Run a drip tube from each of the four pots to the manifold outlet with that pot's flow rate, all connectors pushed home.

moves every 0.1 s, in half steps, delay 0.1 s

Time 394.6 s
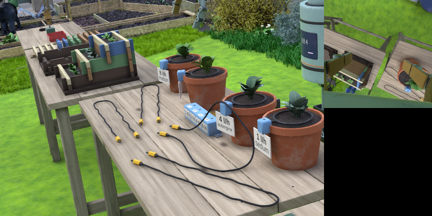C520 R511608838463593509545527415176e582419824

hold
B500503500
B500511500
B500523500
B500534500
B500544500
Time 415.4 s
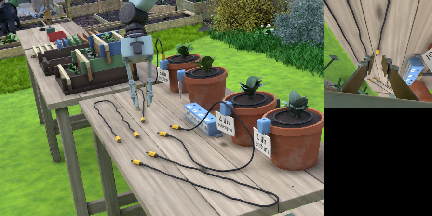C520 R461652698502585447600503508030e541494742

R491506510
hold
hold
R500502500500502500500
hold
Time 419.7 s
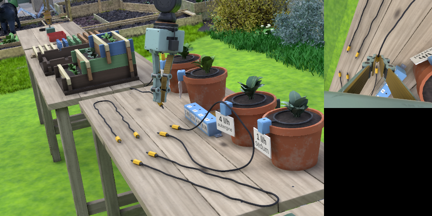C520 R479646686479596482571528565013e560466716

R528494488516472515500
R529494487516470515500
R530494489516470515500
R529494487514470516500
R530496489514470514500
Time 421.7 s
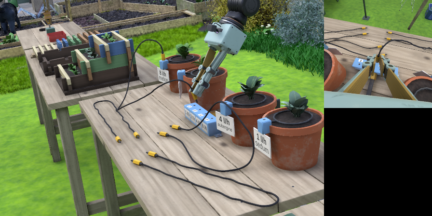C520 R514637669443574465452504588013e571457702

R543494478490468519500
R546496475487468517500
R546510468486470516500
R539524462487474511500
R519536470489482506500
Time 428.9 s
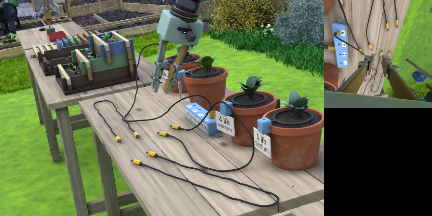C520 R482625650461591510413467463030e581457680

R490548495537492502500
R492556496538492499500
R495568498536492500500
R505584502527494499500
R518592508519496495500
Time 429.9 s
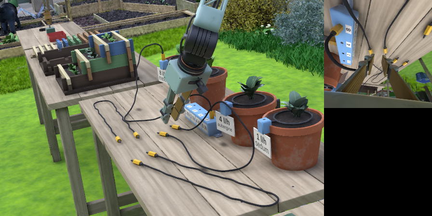C520 R488653656465582546417496444030e573488658

R528500518
R514502510502502495500
hold
hold
hold
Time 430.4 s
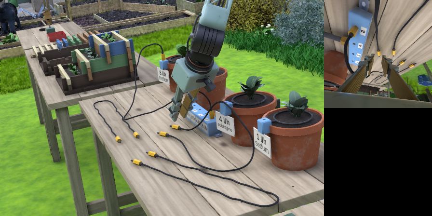C520 R494653659468582547417500444030e574486658

hold
R498510505
R495522508
R491536512
R491540512
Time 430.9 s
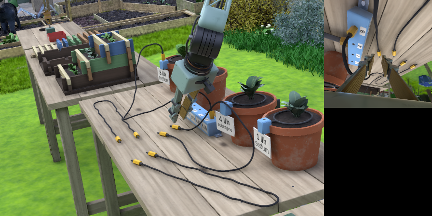C520 R494656660468582548417500444030e573488658

R493534509
R497526503
R500514500
R500506500
hold
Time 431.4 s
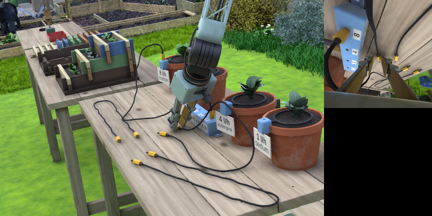C520 R492664662468582548417501444030e569494658

hold
hold
R500500500500500500470
hold
hold
hold
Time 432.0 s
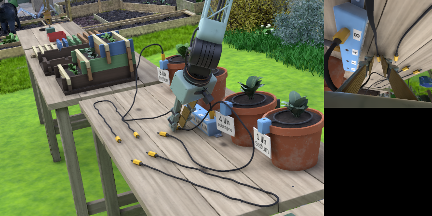C520 R492664662468582548417500444024e569494658

hold
hold
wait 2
R492486496499500503500
R481468490497500503500
R462456482494500506500
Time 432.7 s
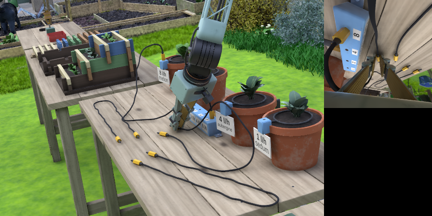C520 R492663662467582548417499444015e570493658

R440456475491502510500
R419464470488502513500
R407470468485502516500
R404476471477500519500
R410476475470498522500
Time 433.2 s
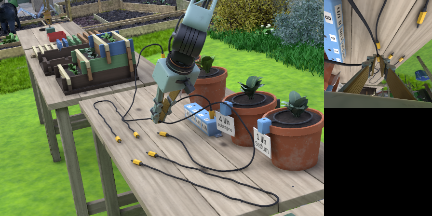C520 R474652655462583541416488447015e568491662

R424472472463496520500
R439466467461494516500
R458458456462492512500
R480450445461490510500
R502446442462488505500
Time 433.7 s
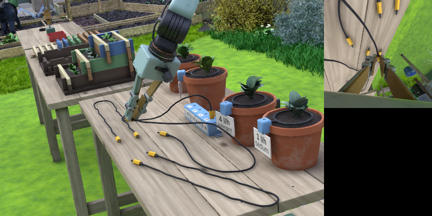C520 R455644646449585515420461454015e566484672

R523448441460488500500
R537450444460488495500
R547450449461488493500
R558456455462488488500
R568464465464490483500
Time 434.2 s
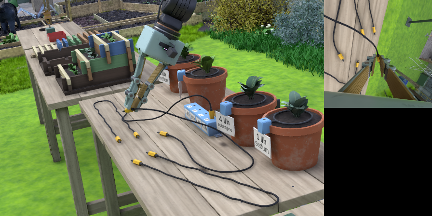C520 R460629630447583482425445463015e571468681

R572466470464490483500
R586474479467488478500
R583472483467490474500
R581476488467490474500
R569480492474490475500
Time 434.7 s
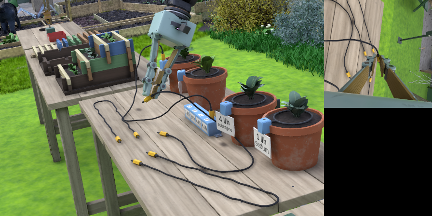C520 R478618622461580454419446475015e575457691

R554486495480492480500
R531496497489494487500
R513500502
R504502501499498496500
hold
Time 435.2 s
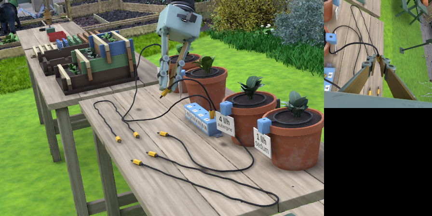C520 R489615621474576441414454478015e575454697

hold
hold
hold
R517496500499498498500
R533490498495496493500
R551484501489492487500
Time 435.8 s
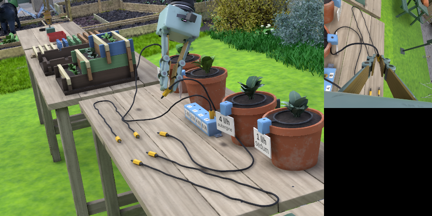C520 R490615621475577441414455478015e575454697

R560486502484488478500
R565490502481486471500
R565492504482484468500
R565496504482482468500
R564498507484480468500
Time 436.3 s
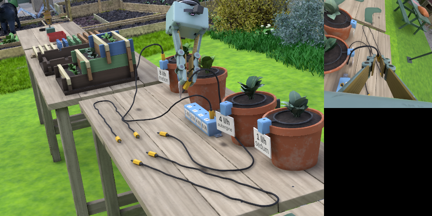C520 R506611621494571430409468476015e574453703

R562504505486480467500
R560510506490480465500
R556520507492482467500
R553530506494484470500
R539536501496488478500
